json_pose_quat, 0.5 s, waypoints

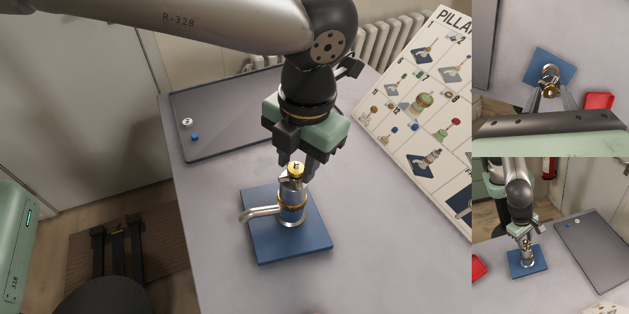R 674 -57 179, 0 0 -100, 43 -90 0, 39. Base. Camera 527 -292 530, 13 63 -76, 95 -31 -9
{"arm": {"position": [0.674, -0.057, 0.179], "rotation": [0.002, -0.975, -0.221, 0.000], "gripper": 0.039}, "base": [0.000, 0.000, 0.000]}

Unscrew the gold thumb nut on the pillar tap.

{"arm": {"rotation": [0.002, -0.976, -0.220, 0.000], "gripper": 0.000}, "base": [0.000, -0.001, 0.000]}
